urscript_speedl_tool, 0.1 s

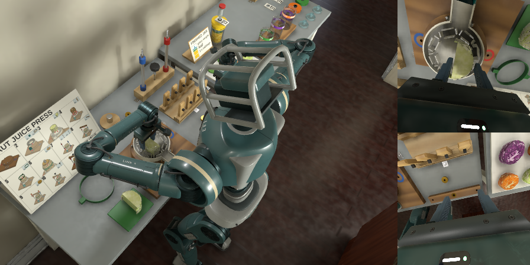R 235 1192 1092, 1 100 1, 60 -1 80, 64. L -73 1260 801, -1 100 1, -61 0 -80, 50. Base. Camera 1395, 9 82 56, 99 -11 0

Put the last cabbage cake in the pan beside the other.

speedl(in_tool([0.000, 0.000, 0.000, 0.00, 0.00, 0.00]), a=5) # right
rq_move(107) # right
speedl(in_tool([0.049, 0.104, -0.095, 0.00, 0.00, 0.04]), a=5) # left
rq_move(110) # left
set_base([0.000, 0.000, 0.00])
